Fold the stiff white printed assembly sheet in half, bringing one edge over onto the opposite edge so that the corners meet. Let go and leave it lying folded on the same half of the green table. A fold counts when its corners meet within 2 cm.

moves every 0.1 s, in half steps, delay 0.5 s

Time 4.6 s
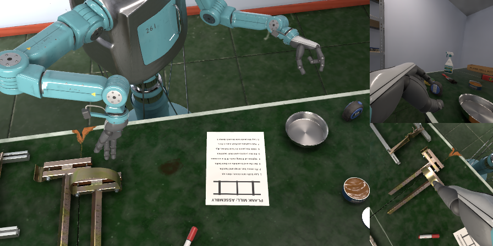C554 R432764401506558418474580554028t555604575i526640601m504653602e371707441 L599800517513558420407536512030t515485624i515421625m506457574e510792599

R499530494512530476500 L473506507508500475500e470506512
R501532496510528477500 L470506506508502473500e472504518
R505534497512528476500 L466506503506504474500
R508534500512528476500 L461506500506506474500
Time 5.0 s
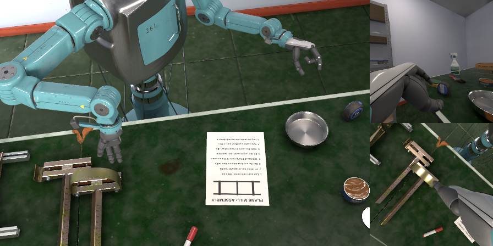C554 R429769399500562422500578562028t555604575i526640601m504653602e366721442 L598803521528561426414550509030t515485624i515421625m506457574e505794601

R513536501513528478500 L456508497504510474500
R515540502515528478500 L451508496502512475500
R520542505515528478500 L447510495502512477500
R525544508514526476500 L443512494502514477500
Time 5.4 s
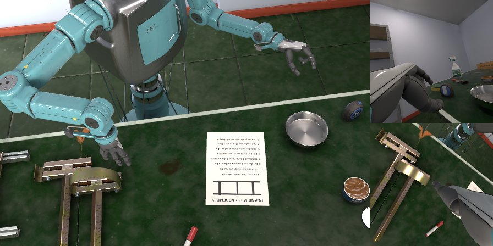C554 R429776398496570428528570566028t555604575i526640601m504653602e364731445 L593804522540559430425565512030t515485624i515421625m506457574e499794604

R531544508516526475500 L438516493500516477500
R538546511517526477500 L436518494499518480500
R543548514517526479500 L434522492497520482500
R548552517519526479500 L430524493497520482500
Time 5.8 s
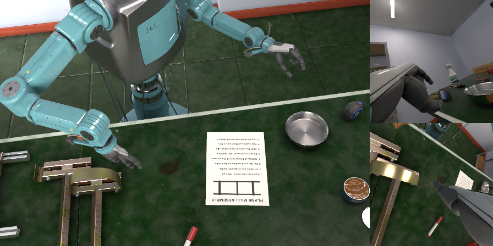C554 R431784399494578438552556564028t555604575i526640601m504653602e364738446 L583805522546553429440578519030t515485624i515421625m506457574e495794611

R556554518521526476500 L429526496497522482500
R564554523521524476500 L429526496496522485500
R571556527519524479500 L432530499497522486500
R576558530522524480500 L432530499497522488500
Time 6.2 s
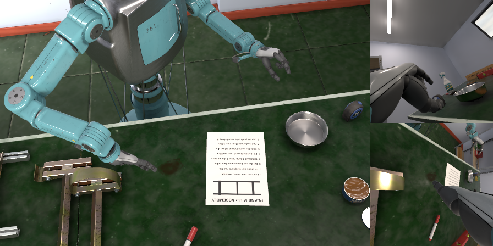C554 R439794401496586448573538557028t555604575i526640601m504653602e367747448 L570808520545546423456586525030t515485624i515421625m506457574e495792618

R583558532522522480500 L432532501495522489500
R585556534520520480500 L430534502496520491500
R588554535518518481500 L433534503496520491500
R588550537518516483500 L434534507496522493500
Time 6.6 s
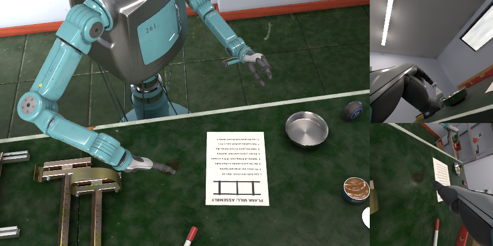C554 R451806406502593462587516546028t555604575i526640601m504653602e374760451 L554813518538539416471591529030t515485624i515421625m506457574e495791622

R588550537517514485500 L436536508496522493500
R590550537515512486500 L438536508495520495500
R586546538513510486500 L444532508495518495500
R579542535512510489500 L453528508497516497500
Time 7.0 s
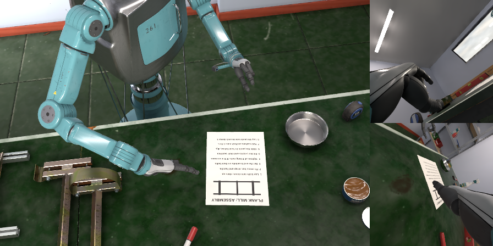C554 R469819414511597476595498533028t555604575i526640601m504653602e386772455 L539820519528533410483594530030t515485624i515421625m506457574e496791622

R558530526508506492500 L465520507498512499500
R528514511 L484510502
L496502499
hold
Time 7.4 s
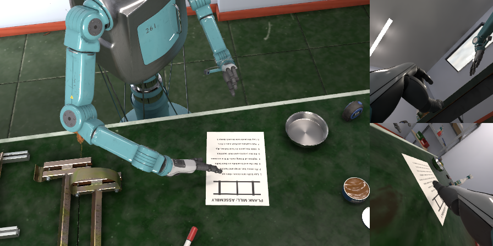C554 R489829422519597487596484522028t555604575i526640601m504653602e400781461 L525827520516529406492596528030t515485624i515421625m506457574e496791620

hold
R500500500
R502502501500502500500 L498502500
R519510510503504497500 L488510503500504498500
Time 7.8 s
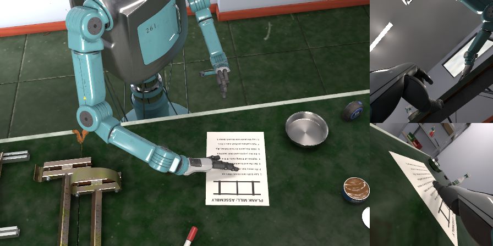C554 R499835427523597491596479517028t555604575i526640601m504653602e406783463 L519831521510527404495596527030t515485624i515421625m506457574e496792619

R535518516505504495500 L477516506500508498500
R528516513 L483510504498506499500
hold
hold
hold
